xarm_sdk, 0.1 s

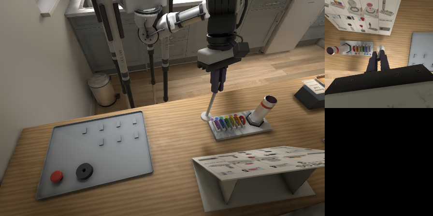R 751 -1 1204, 29 -1 -96, -2 -100 0, 9. Base. Camera 979 -298 1533, -56 27 -78, 45 89 -1
arm.set_servo_cartesian([751.3, -1.0, 1204.4, 180.0, -17.1, -0.9])
arm.set_gripper_position(72)
base.move(0.0, 0.0, 0.0)

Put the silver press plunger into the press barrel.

arm.set_servo_cartesian([758.5, 54.6, 1217.5, 180.2, -17.0, 4.5])
arm.set_gripper_position(59)
